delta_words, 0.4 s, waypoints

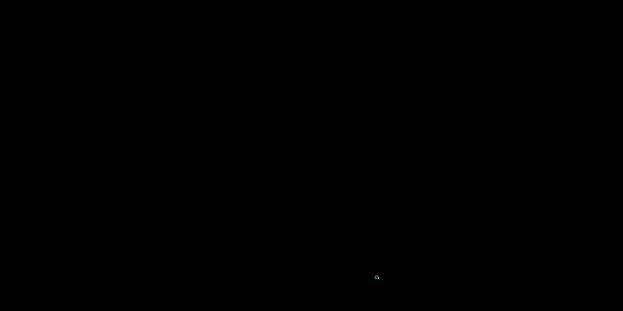R 508 297 1260, 0 100 0, -43 0 -90, 126, tips 0 -75 146, 12 74 147, -12 74 147. L -90 433 447, -61 74 29, 54 12 83, 126, tips 0 75 145, 12 -74 146, -12 -74 147. Camera 1632, 4 65 76, 100 -6 0

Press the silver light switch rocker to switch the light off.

R right 0 L right 22 up 14 away 1 tipaway 1 tipright 5i500500500
